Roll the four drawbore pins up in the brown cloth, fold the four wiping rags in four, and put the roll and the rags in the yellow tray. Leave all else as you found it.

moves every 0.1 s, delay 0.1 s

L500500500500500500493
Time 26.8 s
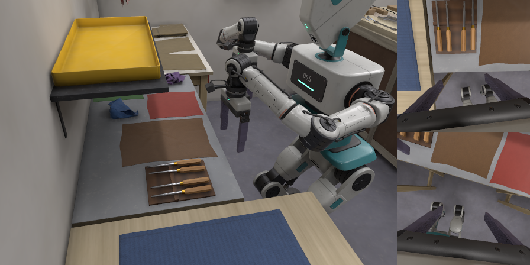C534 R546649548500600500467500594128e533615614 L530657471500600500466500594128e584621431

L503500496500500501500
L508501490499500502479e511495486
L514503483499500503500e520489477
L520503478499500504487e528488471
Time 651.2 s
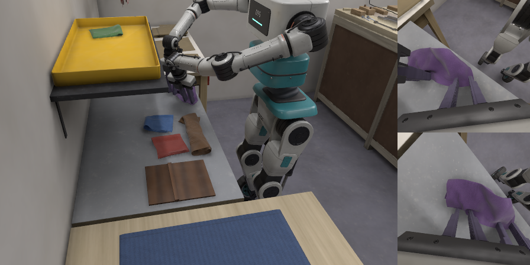C534 R466689620500600500580500440027e505588675 L490688597522591535585500447025e525610519

hold
R500502501500500500492 L499502500499500500497
L499502499499500500495
hold
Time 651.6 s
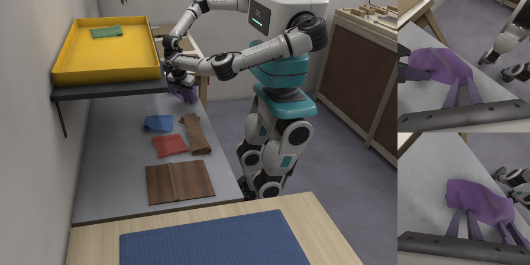C534 R466689620500600500580500440019e505588675 L490688597522591535585500447020e525610519

L500501499
R500502500500500500497 L500502499500499500496
R500502500500500500505
R500502501500500500509
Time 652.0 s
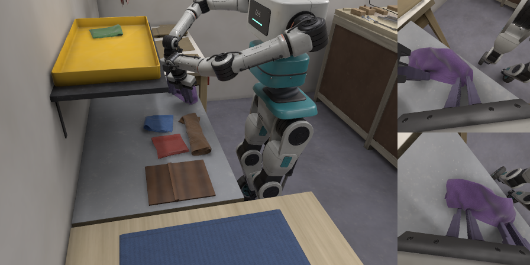C534 R466689620501600500580499440015e505588675 L490688597521591535585500448016e525610519

hold
hold
R499502501501500500495 L500502499499500500493
hold
R500502501500500500493
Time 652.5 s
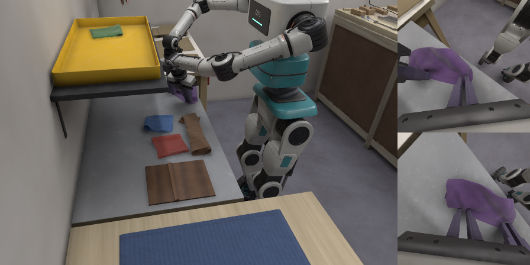C534 R466689620501600500580500440016e505588675 L489688597521591535585500448009e525610519

R500502501500500501504
hold
hold
L500501499500500499503
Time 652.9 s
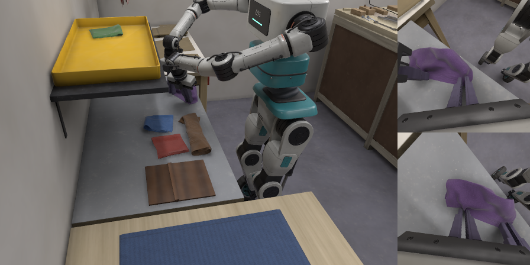C534 R467689620500600500580500440010e505588675 L489688597521591535585500448009e525610519

R499502501500500500497 L500501499500500499497
hold
L500502500500500500494
L500502500500500500494
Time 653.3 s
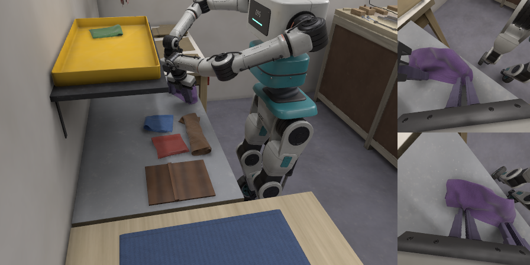C534 R466689620500600500580500440005e505588675 L489688597522591535585500448012e525610519

R499502501501500500503 L500502500500500500494
R499502502501500500495 L501502499499500500495
hold
hold
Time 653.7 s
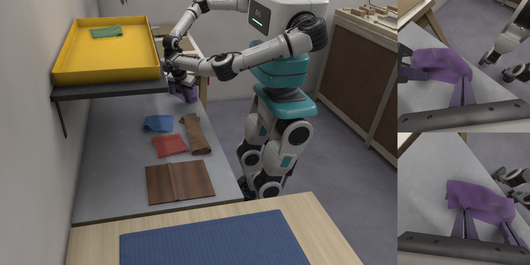C534 R467689620500600500580500440005e505588675 L489688597521591535585501448004e525610519

hold
hold
hold
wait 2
R500496501499500500500 L502496499499500500500
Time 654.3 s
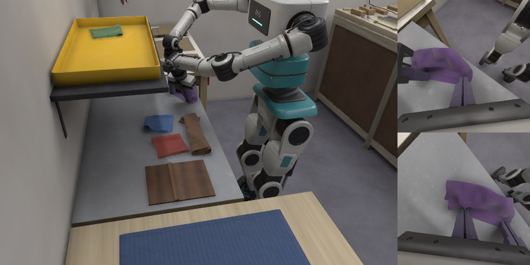C534 R467689619501600500580499440002e505588675 L489688597521591536585501448002e525610519

R503490500498500499500 L503490500499500501500
R506482499496502499500 L503483501499501504500
R508477499495503499500 L505478501499502506500
R510475500493505498500 L507476500499504507500
